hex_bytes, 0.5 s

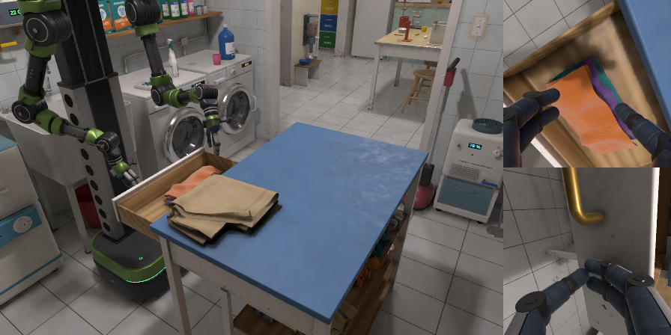R -519 860 1304, 63 64 -44, 49 -77 -41, 0, tips 0 -7 145, 12 6 147, -12 6 147. L -183 721 1405, -1 100 -1, 34 0 -94, 63, tips 0 41 146, 12 -39 147, -12 -39 147. Base. Camera 1638, -2 51 86, 100 3 0

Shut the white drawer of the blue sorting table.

80B7F08497DD8037B9FFF8008897BB8007907D58007857D480080080080080080080A800800800800800800800800800800800800
